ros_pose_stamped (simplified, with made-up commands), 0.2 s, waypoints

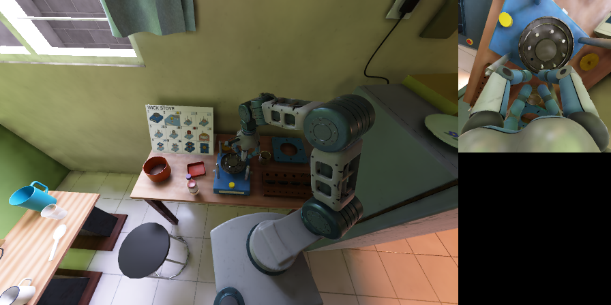R 450 -16 160, 0 0 -100, 90 -44 0, 24, tips 0 -21 157, 22 0 157, 0 22 157, -21 0 158. Base. Head -11 52. Camera 14 149 771, 60 -12 -79, -19 -98 0
pose: {position: {x: 0.4503, y: -0.0161, z: 0.1600}, orientation: {x: 0.848, y: 0.530, z: 0.001, w: 0.001}}
gripper: {position: 0.0240}
thumb: {thumb_x: 0.0000, thumb_y: -0.0210, thumb_z: 0.1574}
index: {index_x: 0.0221, index_y: 0.0000, index_z: 0.1572}
middle: {middle_x: 0.0000, middle_y: 0.0220, middle_z: 0.1574}
ring: {ring_x: -0.0214, ring_y: 0.0000, ring_z: 0.1575}
base: {forward: 0.0000, left: 0.0000, turn_left: 0.000}
head: {pan: -0.192, tilt: 0.912}

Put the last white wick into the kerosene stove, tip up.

pose: {position: {x: 0.4250, y: -0.0519, z: 0.1609}, orientation: {x: 0.857, y: 0.515, z: 0.001, w: 0.001}}
gripper: {position: 0.0228}
thumb: {thumb_x: 0.0000, thumb_y: -0.0207, thumb_z: 0.1571}
index: {index_x: 0.0212, index_y: 0.0000, index_z: 0.1572}
middle: {middle_x: 0.0000, middle_y: 0.0210, middle_z: 0.1576}
ring: {ring_x: -0.0205, ring_y: 0.0000, ring_z: 0.1575}
head: {pan: -0.190, tilt: 0.912}
